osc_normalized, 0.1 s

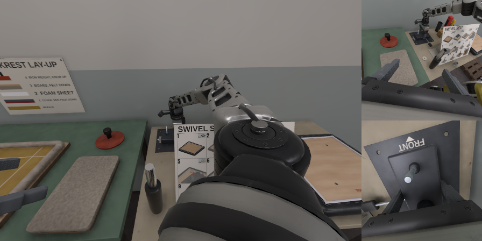R 371 -631 768, 0 0 -100, 50 -86 0, 88. L 399 -94 1058, -6 -81 -58, -100 7 0, 110. Base. Head -64 33. Camera 79 -80 1279, 37 -75 -55, -90 -44 0

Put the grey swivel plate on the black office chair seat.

[0.000, 0.000, 0.000, 0.000, 0.000, 0.000, -0.41, 0.000, 0.000, 0.000, 0.000, 0.000, 0.000, -1.00, 0.000, 0.000, 0.000, 0.000, 0.000]
